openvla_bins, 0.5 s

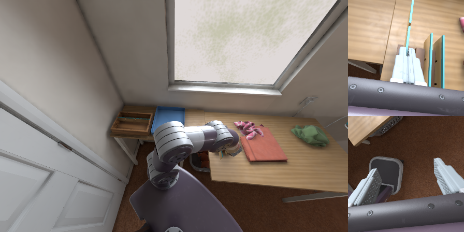R 437 405 326, 17 33 93, 87 39 -30, 94. L 318 139 817, 7 -13 99, 100 6 -6, 3. Base. Head 47 50. Camera 843, 0 -65 -76

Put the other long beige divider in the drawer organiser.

128 128 128 128 128 128 255 79 76 134 127 103 99 0 128 128 128 128 128
